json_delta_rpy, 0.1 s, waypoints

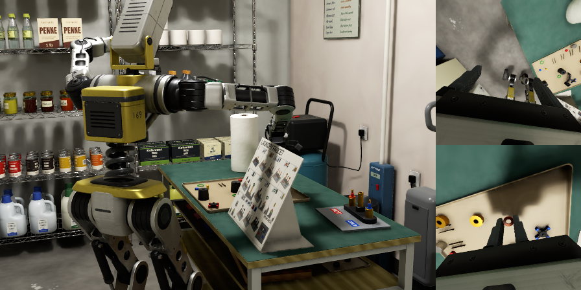R 497 -341 50, 3 -3 -100, -77 -64 -1, 21. L 511 264 409, 0 0 -100, 2 -100 0, 110. Base. Camera -1358 -988 581, 88 43 -19, 44 -90 -2

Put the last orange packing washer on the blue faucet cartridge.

{"right": {"position": {"x": -54.7, "y": -98.4, "z": 48.5}, "rotation": {"roll": 0.3, "pitch": 0.3, "yaw": 0.7}, "grip": 0.00}, "left": {"position": {"x": -0.5, "y": -0.8, "z": 0.6}, "rotation": {"roll": 0.0, "pitch": 0.0, "yaw": -0.2}}}
